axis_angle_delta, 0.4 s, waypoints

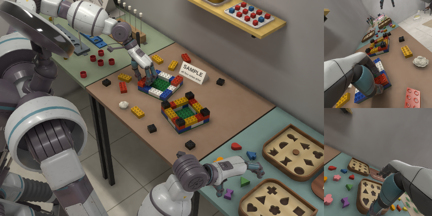R 598 -497 187, 37 -4 -93, 92 -11 37, 119, tips 21 -14 152, 30 130 154, 6 130 155. L 627 289 52, 3 -5 -100, -49 87 -6, 26, tips 21 -34 153, 30 -79 155, 6 -81 154. Base. Camera 4 -1107 1281, 34 65 -68, 89 -46 -1

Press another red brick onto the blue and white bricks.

right position: 0.0 0.0 0.0; thumb: 0.0 0.0 0.0; index: 0.0 0.0 0.0; middle: 0.0 0.0 0.0
left position: 0.1 -0.1 -0.6; gripper: 1.1; thumb: 0.5 -2.9 -1.0; index: 0.0 1.9 -0.7; middle: 0.0 0.9 -0.3
base: 0.0 0.0 0.0
